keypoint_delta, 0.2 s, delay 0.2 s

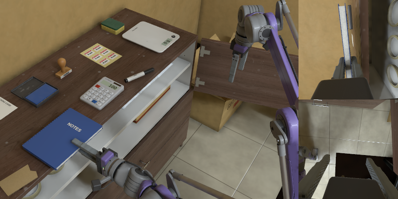R 348 804 1018, 0 100 0, 57 0 82, 80. L -204 850 697, -82 1 58, 1 100 -1, 13. Camera 1681, 2 68 73, 100 -3 0

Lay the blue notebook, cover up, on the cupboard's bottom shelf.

R500500500 L571501483499484501500509501
